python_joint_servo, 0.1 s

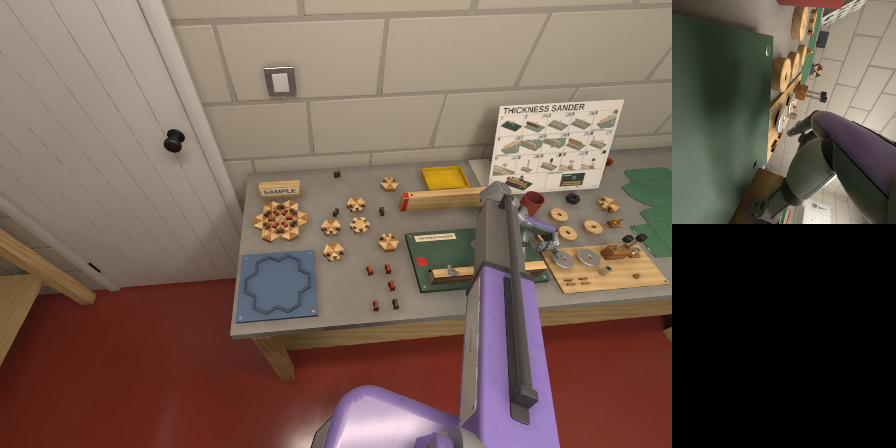R joints 3 75 244 -62 -97 41, 667 -212 48, -73 -42 -53, 50 -87 0, 64, tips 18 -9 122, 16 103 119, 6 37 87, -9 32 78, -18 32 71. Torso joints 697. Base. Camera 30 196 829, 57 20 -80, 33 -94 0
arm.servo_j([0.051, 1.308, 0.244, -1.074, -1.693, 0.720])
arm.gripper.move(0.064)
arm.move_thumb(0.018, -0.009, 0.122)
arm.move_index(0.016, 0.103, 0.119)
arm.move_middle(0.006, 0.037, 0.087)
arm.move_ring(-0.009, 0.032, 0.078)
arm.move_little(-0.018, 0.032, 0.071)
torso.move(0.697)
base.move(0.000, 0.000, 0.000)

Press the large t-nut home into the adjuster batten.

arm.servo_j([0.043, 1.303, 0.243, -1.088, -1.671, 0.707])
arm.gripper.move(0.068)
arm.move_thumb(-0.001, -0.013, 0.118)
arm.move_middle(0.007, 0.036, 0.087)
arm.move_ring(-0.009, 0.031, 0.077)
